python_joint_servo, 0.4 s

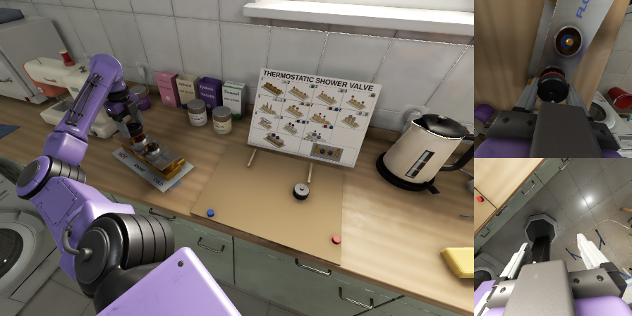R joints 152 65 58 127 -16 -119 97, 354 -234 268, 0 0 -100, 0 -100 0, 94. L joints 126 112 80 75 -56 -139 -55, 239 748 138, 0 0 -100, -94 -35 0, 55. Torso joints 766. Base. Head 47 46. Camera 105 60 604, 47 51 -72, 74 -68 0
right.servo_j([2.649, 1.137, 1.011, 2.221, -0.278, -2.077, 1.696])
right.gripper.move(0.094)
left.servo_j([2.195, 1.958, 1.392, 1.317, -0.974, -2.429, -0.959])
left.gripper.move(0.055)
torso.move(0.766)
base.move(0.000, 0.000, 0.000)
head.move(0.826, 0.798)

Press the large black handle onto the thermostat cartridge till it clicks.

left.servo_j([2.204, 1.965, 1.374, 1.318, -0.994, -2.405, -0.977])
left.gripper.move(0.045)
